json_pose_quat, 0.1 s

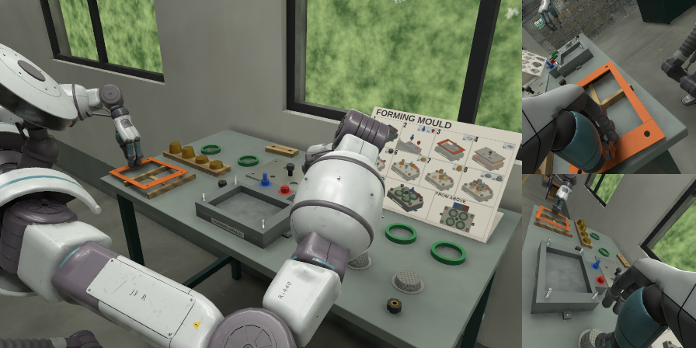R 682 -373 1035, 8 16 -98, 43 89 18, 41, tips 21 27 153, 34 89 154, 9 89 154. L 525 446 894, -1 0 -100, -10 99 1, 0, tips 23 -56 149, 33 -70 153, 8 -68 152. Base. Camera 37 -964 1511, 56 70 -44, 78 -63 -3
{"right": {"position": [0.682, -0.373, 1.035], "rotation": [0.023, 0.222, 0.971, 0.085], "gripper": 0.041, "thumb": [0.021, 0.027, 0.153], "index": [0.034, 0.089, 0.154], "middle": [0.009, 0.089, 0.154]}, "left": {"position": [0.525, 0.446, 0.894], "rotation": [0.005, 0.052, -0.999, -0.002], "gripper": 0.000, "thumb": [0.023, -0.056, 0.149], "index": [0.033, -0.070, 0.153], "middle": [0.008, -0.068, 0.152]}, "base": [0.000, 0.000, 0.000]}

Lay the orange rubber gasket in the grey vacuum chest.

{"right": {"gripper": 0.042}, "left": {"position": [0.525, 0.447, 0.897], "gripper": 0.014, "thumb": [0.022, -0.038, 0.152], "index": [0.034, -0.082, 0.154], "middle": [0.009, -0.080, 0.153]}}
